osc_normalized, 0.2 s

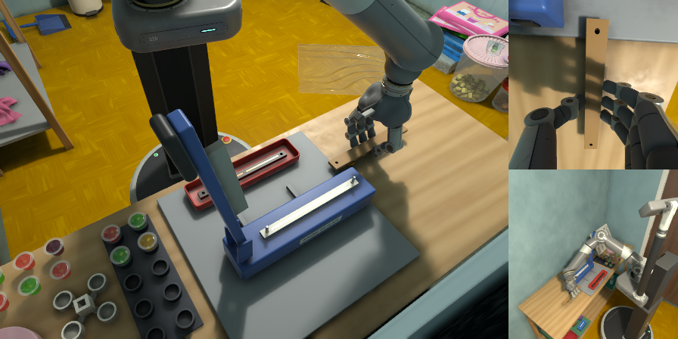R 423 435 41, -1 -1 -100, -96 -28 1, 25, tips 0 -25 175, 30 24 178, 0 24 177, -30 24 177. Base. Camera 893 -7 686, -58 17 -80, 28 96 0

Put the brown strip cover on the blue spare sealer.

[0.001, 0.002, 0.120, 0.000, 0.000, 0.000, 0.86, 0.000, 0.000, 0.000, 0.000, 0.000, 0.000, 0.000, 0.000, 0.000, 0.000, 0.000, 0.000, 0.000, 0.000, 0.000]
